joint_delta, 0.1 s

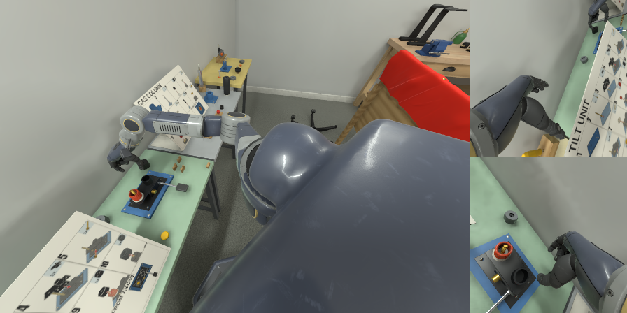R joints 39 72 -77 73 77 -60 -14, 610 -147 121, 0 0 -100, 73 68 0, 36, tips 15 11 124, 15 82 125, 6 44 74, -10 41 66, -22 39 59. L joints 83 79 -44 110 92 -99 3, 387 345 324, 0 0 -100, -94 35 0, 96, tips 15 12 123, 21 -106 124, 4 -106 125, -13 -107 122, -28 -104 102. Torso joints 568. Base. Head -57 50. Camera 75 -64 625, 34 -54 -77, -84 -54 0

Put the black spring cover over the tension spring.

R472494519395512517442500t500499500i500499500m499500500r500500500l500500500 E500500
